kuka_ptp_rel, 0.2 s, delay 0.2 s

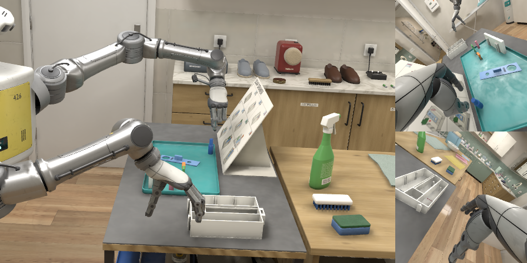R joints 73 42 -49 84 -118 74 -150, 713 -61 133, 1 1 -100, 93 37 2, 104, tips 9 -10 133, 25 112 135, 7 113 135, -11 113 131. L joints 71 98 -80 68 147 -75 -82, 526 655 120, 4 -4 -100, -52 85 -6, 17, tips 15 -27 134, 17 -74 135, 7 -47 80, -11 -43 72. Torso joints 647. Base. Camera 1211 -1120 760, -37 87 -33, 91 41 6

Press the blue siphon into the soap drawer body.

L: PTP_REL {A1 -0.48, A2 -0.41, A3 0.09, A4 -0.52, A5 0.04, A6 -0.23, A7 -0.73}
L: GRIP(17.2)
